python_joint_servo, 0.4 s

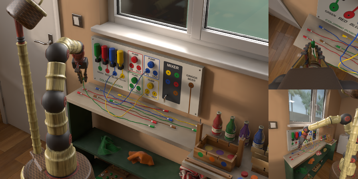R joints -52 -1 26 90 -1 45 1, 414 485 156, 22 26 -94, 79 -62 2, 13. Torso joints 16. Base. Camera -512 -1530 1346, 47 73 -50, 84 -54 0
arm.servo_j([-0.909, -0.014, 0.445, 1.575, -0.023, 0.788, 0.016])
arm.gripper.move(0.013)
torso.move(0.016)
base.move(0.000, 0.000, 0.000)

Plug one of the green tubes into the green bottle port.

arm.servo_j([-0.936, 0.034, 0.457, 1.517, -0.225, 0.725, 0.462])
arm.gripper.move(0.011)
